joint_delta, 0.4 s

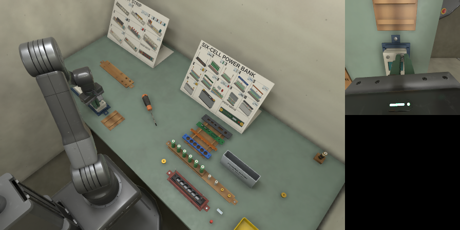R joints -65 41 100 0 39 151, 302 366 877, 1 0 -100, -100 -8 -1, 8. Torso joints 471. Base. Camera 31 -435 1944, 39 38 -84, 70 -72 1

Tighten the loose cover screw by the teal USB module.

R501513500502492673492 T499 B500500500
